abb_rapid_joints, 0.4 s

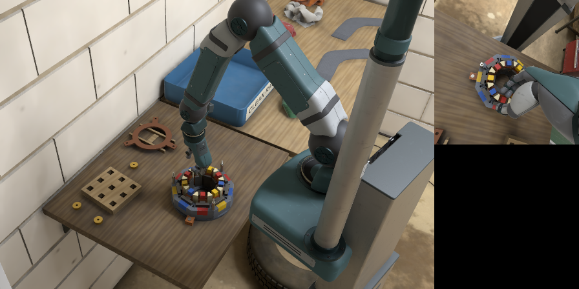R joints -11 41 121 22 -163, 468 52 123, 55 -8 -83, -83 8 -56, 26, tips 15 27 124, 24 67 125, 7 67 125. Torso joints 789. Base. Camera -300 812 1214, 48 -55 -68, -72 -70 5
MoveAbsJ [-10.6,40.9,120.9,21.6,-163.0], vmax, fine, tool0;
g_MoveTo 25.5;
Set_thumb [14.8,26.6,124.1];
Set_index [23.7,67.1,125.2];
Set_middle [6.6,67.1,125.5];
Set_torso [788.7];
Set_base [0.0,0.0,0.0];

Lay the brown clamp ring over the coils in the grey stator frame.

MoveAbsJ [-10.6,39.8,121.2,22.5,-163.0], vmax, fine, tool0;
g_MoveTo 28.1;
Set_thumb [14.8,22.6,125.1];
Set_index [23.7,72.1,127.2];
Set_middle [5.7,63.1,123.5];
Set_base [-0.1,0.0,0.0];
